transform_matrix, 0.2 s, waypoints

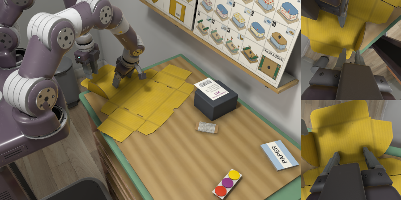R 430 101 28, -16 40 -90, 93 37 0, 76. L 315 135 92, 0 -1 -100, -87 -49 1, 29. Base. Camera 43 -857 814, 35 66 -67, 85 -52 -6
right matrix: -0.339 0.928 -0.157 0.430 0.839 0.373 0.396 0.101 0.426 0.002 -0.905 0.028; gripper: 0.076
left matrix: 0.489 -0.872 -0.004 0.315 -0.872 -0.489 -0.013 0.135 0.009 0.010 -1.000 0.092; gripper: 0.029
base: 0.000 0.000 0.000

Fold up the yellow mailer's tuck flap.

right matrix: -0.342 0.926 -0.158 0.428 0.838 0.377 0.394 0.101 0.424 0.003 -0.905 0.022
left matrix: 0.637 -0.770 -0.022 0.312 -0.770 -0.636 -0.050 0.151 0.024 0.049 -0.999 0.094; gripper: 0.027
